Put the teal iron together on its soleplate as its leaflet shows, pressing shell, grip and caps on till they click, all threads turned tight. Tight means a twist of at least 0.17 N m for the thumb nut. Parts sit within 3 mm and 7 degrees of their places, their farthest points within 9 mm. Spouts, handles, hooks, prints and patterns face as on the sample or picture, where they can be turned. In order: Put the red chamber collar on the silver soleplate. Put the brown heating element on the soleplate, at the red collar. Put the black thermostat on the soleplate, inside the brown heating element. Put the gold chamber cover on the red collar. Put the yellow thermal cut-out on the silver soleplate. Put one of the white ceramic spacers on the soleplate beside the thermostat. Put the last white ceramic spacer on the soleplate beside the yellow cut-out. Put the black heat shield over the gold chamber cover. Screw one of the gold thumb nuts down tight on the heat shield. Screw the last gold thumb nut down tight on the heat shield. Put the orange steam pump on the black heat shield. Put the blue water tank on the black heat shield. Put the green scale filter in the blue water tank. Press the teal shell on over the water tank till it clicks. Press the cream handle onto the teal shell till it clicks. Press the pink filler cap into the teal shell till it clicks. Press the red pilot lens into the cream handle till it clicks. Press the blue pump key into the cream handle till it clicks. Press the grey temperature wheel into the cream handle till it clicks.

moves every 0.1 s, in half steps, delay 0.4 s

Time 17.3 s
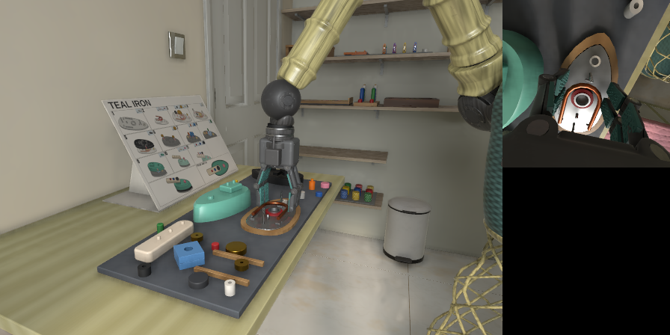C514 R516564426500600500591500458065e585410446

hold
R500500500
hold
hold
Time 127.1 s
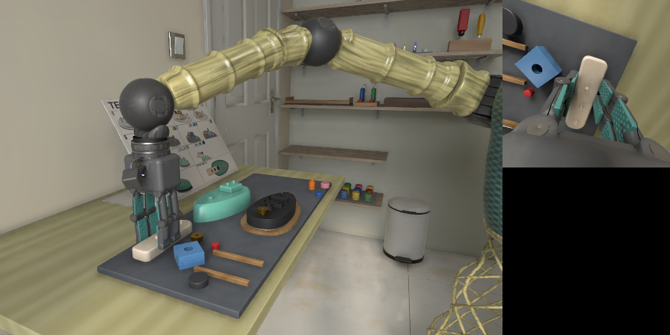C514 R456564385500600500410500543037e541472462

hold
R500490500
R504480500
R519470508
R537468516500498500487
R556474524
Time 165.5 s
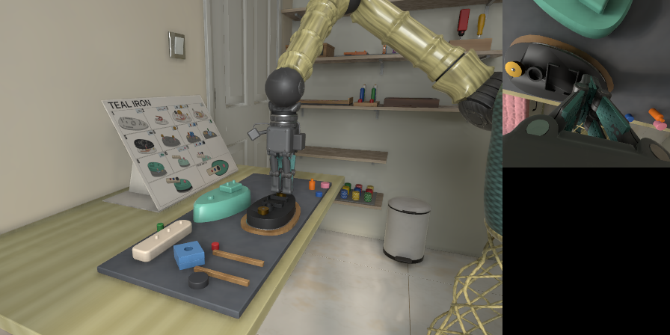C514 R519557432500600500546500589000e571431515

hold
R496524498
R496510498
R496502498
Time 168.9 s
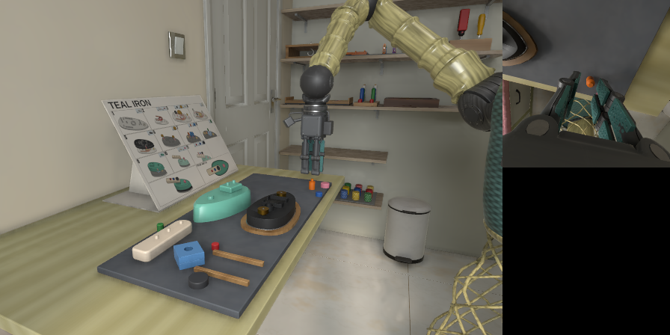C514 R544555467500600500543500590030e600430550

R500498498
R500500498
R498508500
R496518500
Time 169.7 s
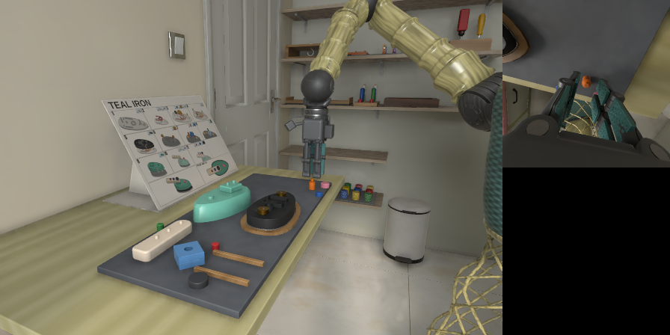C514 R545557468500600500542500591030e599431550

Re498502500
hold
hold
R500500500500500500479
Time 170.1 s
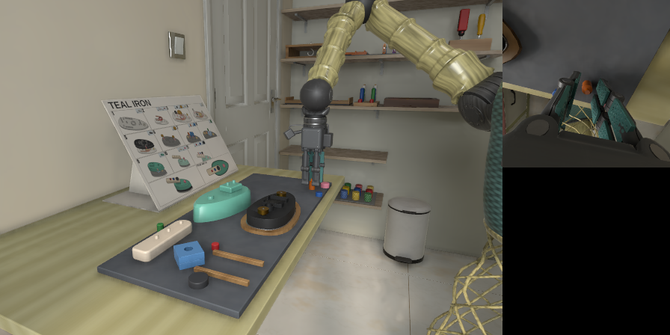C514 R544563468500600500542500591030e595432549

hold
hold
hold
hold
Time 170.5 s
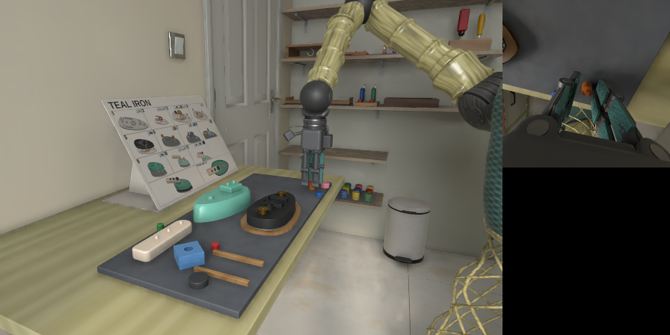C514 R544563468500600500542500591030e595433549

R502500498500500500495
hold
R500500500
hold
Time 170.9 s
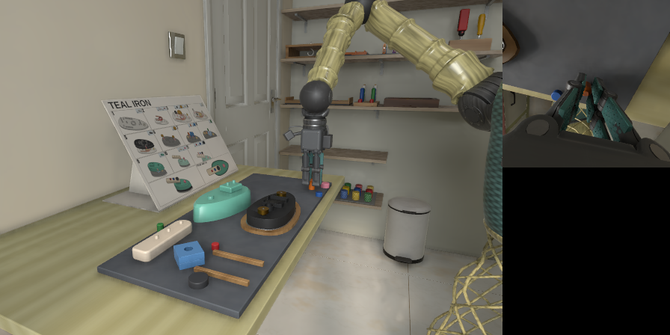C514 R544563468500600500542500591013e595433549

hold
hold
hold
R500500500
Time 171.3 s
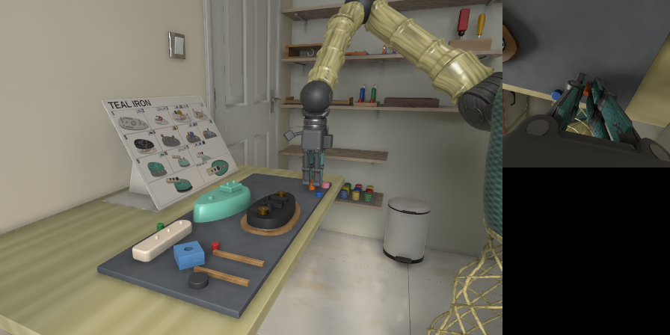C514 R544564468500600500542500591013e595433549

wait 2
R498490496502496500500
R493478487502490500500
R479472466500478500500
R467470445500464498500e469504473
R457472427500452498500e454510461
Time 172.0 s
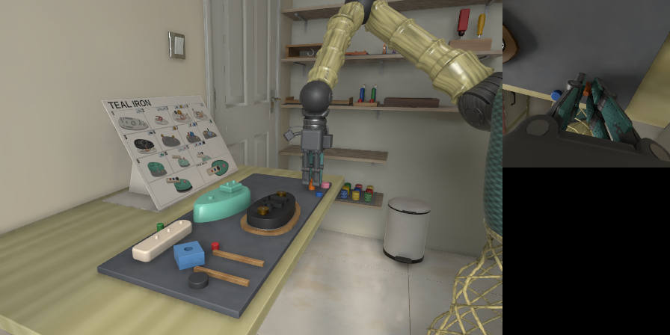C514 R544563468500600500542500591013e595433549

R452474419498444500500e448510455
R450474417498442500500e447510451
R450474417498442500500e447514449
R450476417498444500500e449516449
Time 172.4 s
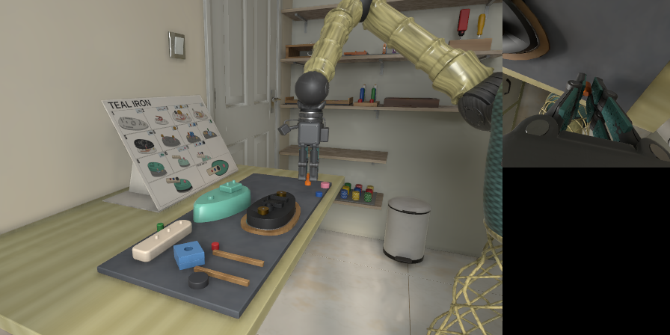C514 R540558462500600501527499596013e592432544

R450476417498444500500e449518447
R450476417498442502500e451520447
R450478419498442502500e453520445
R452488419500444500500e452526441
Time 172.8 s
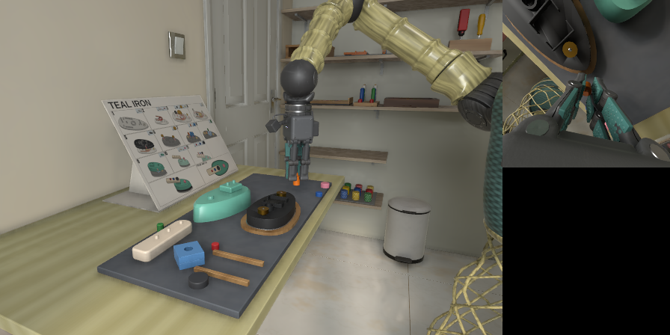C514 R529552444501600501484499599013e580434533

R453500423500448500500
R465520444498460502500
R479532466498476502500
R491530487498488502500
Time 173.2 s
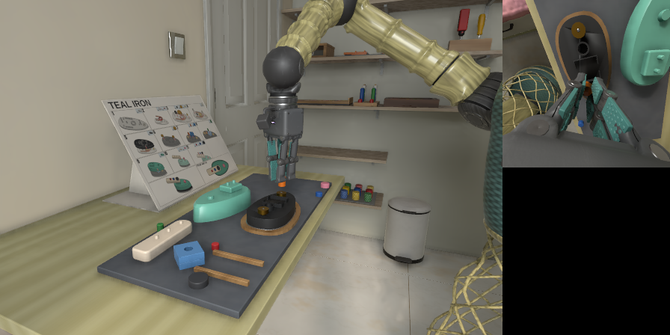C514 R516546424501600501439500579013e569438521

R498518496
R502508500
hold
hold
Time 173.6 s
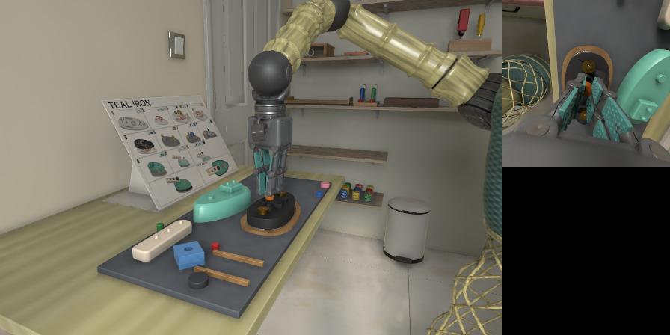C514 R510551413501600501421500561013e560444510

hold
R500500500
R500502500
R498506500
R500508500
R500510500
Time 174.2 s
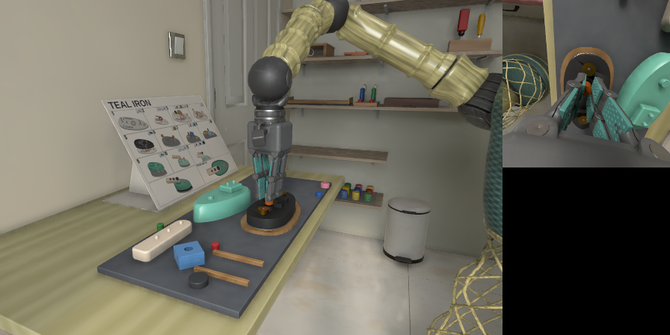C514 R510553413500600500420500560013e559445509

R500510500e494510501
R500510500
R500510500
hold
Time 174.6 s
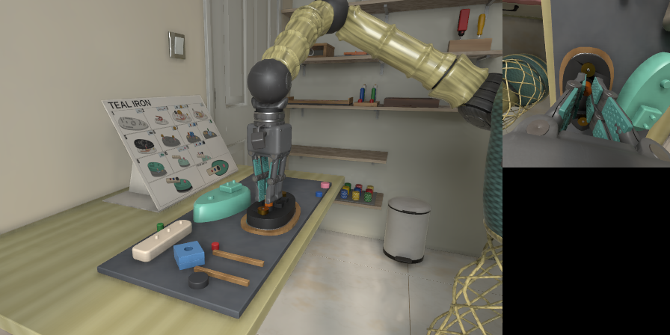C514 R509554413500600500420500560013e559446509

hold
R502504500500500500510
R502504500500500500505
hold
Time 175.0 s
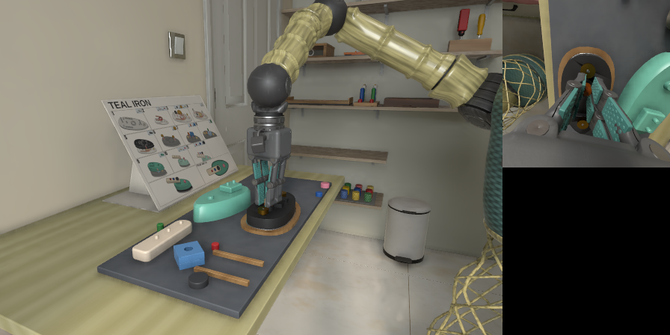C514 R509556413500600500420500560013e558447509

hold
hold
hold
hold
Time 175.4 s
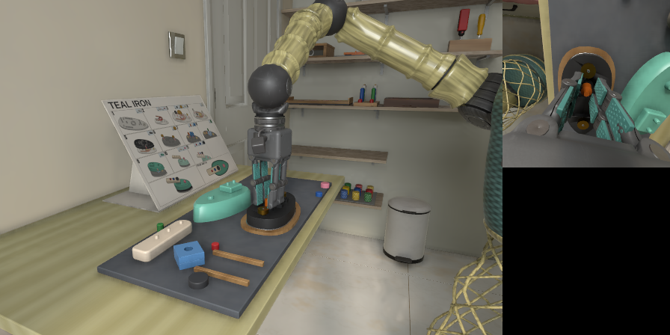C514 R509556413500600500420500560021e558447509

hold
R500488500
R498472498
R493452491500494500500
R484442480500484500535e503490492
R460460456500466500500e481514468
R438490432500450500500e460536440
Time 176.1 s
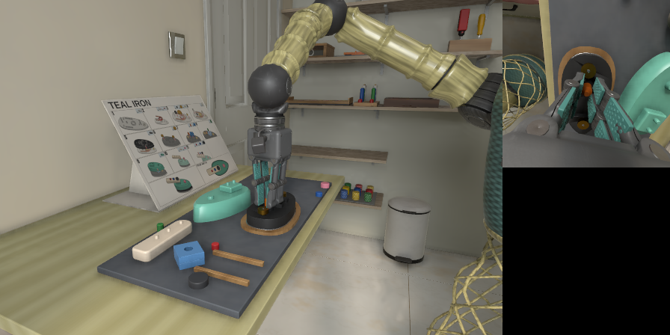C514 R509556413500600500420500560018e558447510

R429512421500442500500e451550425
R429518421500440500500e453554423
R431520423500440502500e458556419
R429524423500440502500e462560418
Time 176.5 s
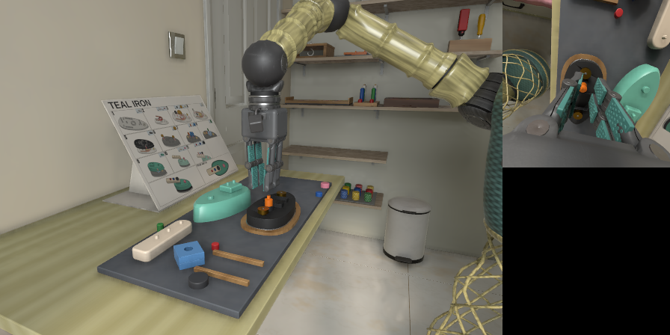C514 R505545408500600500413500549032e558446507

R429528423500440502500e466562416
R433530427498444502500e470560417
R448532441498456502500e479552432
R464532458500468502500e485546450
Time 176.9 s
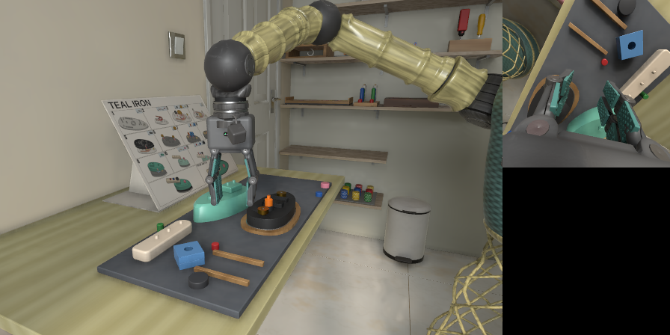C514 R489548392501600501400501506053e548457490

R480526478500482504500e493526473
R491518491
R498508498500498502500
hold
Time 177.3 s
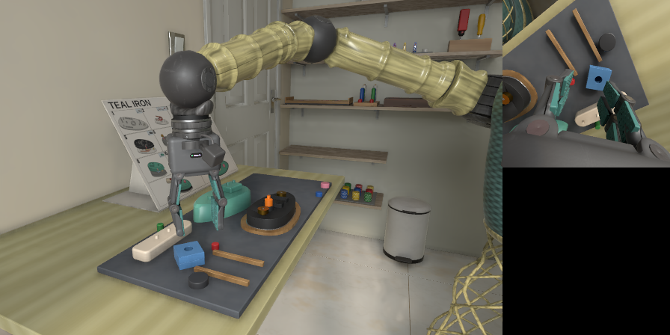C514 R475554376501600501406501467053e541470472

hold
hold
hold
hold
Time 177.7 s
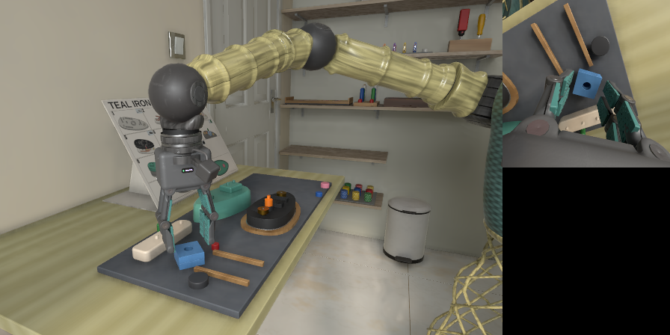C514 R472559373500600501409500459053e540474468

R502512498
R502522498498500500500
R500524500
R498516500
R500506498
